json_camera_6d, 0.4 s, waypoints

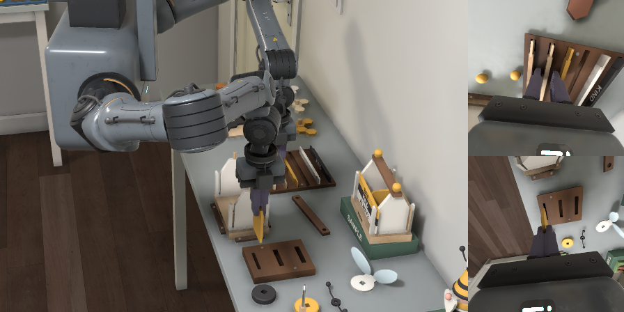R 54 112 1689, -2 84 54, 97 -11 20, 4. L 111 14 2113, -2 85 53, 97 -11 21, 22. Base. Camera 1165, 2 -85 -53
{"right": {"position": [0.054, 0.112, 1.689], "rotation": [-0.229, -0.525, 0.820, 0.973, -0.110, 0.201], "gripper": 0.004}, "left": {"position": [0.111, 0.014, 2.113], "rotation": [-0.240, -0.522, 0.819, 0.971, -0.112, 0.213], "gripper": 0.022}, "base": [0.000, 0.000, 0.000]}

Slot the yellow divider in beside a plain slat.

{"right": {"position": [0.048, 0.030, 1.682], "rotation": [0.074, -0.528, 0.846, 0.997, 0.057, -0.052], "gripper": 0.000}, "left": {"position": [0.111, 0.013, 2.113], "rotation": [-0.246, -0.520, 0.818, 0.969, -0.117, 0.217], "gripper": 0.022}, "base": [0.000, 0.001, 0.000]}
